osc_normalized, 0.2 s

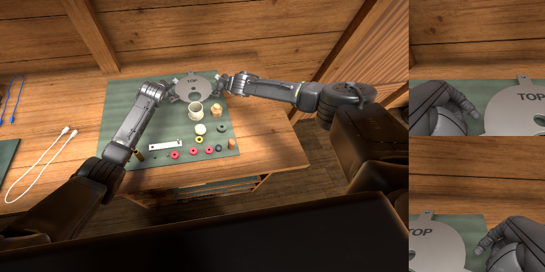R 677 -141 875, 24 52 -82, 91 -42 0, 26, tips 12 13 104, 13 66 106, 6 37 62, -8 34 55, -18 33 50. L 677 36 877, 24 -52 -82, -91 -42 0, 25, tips 12 -13 105, 13 -65 105, 5 -37 62, -9 -34 56, -18 -33 50. Base. Camera 121 -11 1445, 49 -7 -87, -15 -99 0

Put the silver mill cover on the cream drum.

[-0.002, 0.011, 0.000, 0.000, 0.000, 0.000, 0.34, 0.000, 0.000, 0.000, 0.000, 0.000, 0.000, 0.000, 0.000, 0.000, 0.000, 0.000, 0.000, 0.000, 0.000, 0.000, 0.003, 0.004, -0.006, 0.000, 0.000, 0.000, 0.39, 0.000, 0.000, 0.000, 0.000, 0.000, 0.000, 0.000, 0.000, 0.000, 0.000, 0.000, 0.000, 0.000, 0.000, 0.000, 0.000, 0.000, 0.000]
